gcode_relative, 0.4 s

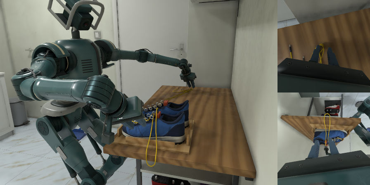R 543 -388 171, 10 74 -67, -94 -14 -30, 30. L 521 683 35, 23 45 -86, 91 -42 2, 25. Base. Camera 795 -931 435, -39 88 -27, 92 40 -3

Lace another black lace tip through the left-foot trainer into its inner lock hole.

T2 G91 G1 X-8.1 Y-19.3 Z45.5 A-1.1 B0.3 C0.7 S56.1
